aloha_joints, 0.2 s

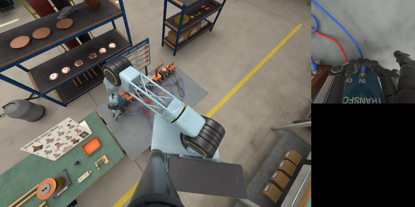R joints -57 77 15 89 130 -19 151, 309 617 63, 2 2 -100, -73 68 0, 0, tips 0 -11 176, 30 95 176, 0 10 179, -30 102 174. Torso joints 899. Base. Head 5 68. Camera -4 209 1175, 38 4 -92, 10 -100 0
[-0.995, 1.341, 0.258, 1.557, 2.270, -0.337, 2.636, 0.00, 0.000, -0.011, 0.176, 0.030, 0.095, 0.176, 0.000, 0.010, 0.179, -0.030, 0.102, 0.174, 0.899, 0.000, 0.000, 0.000, 0.095, 1.179]

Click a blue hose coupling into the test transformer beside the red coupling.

[-0.987, 1.349, 0.268, 1.529, 2.268, -0.351, 2.620, 0.00, 0.000, 0.011, 0.165, 0.030, 0.096, 0.176, 0.000, -0.023, 0.159, -0.030, 0.108, 0.169, 0.899, 0.000, 0.000, 0.000, 0.093, 1.178]
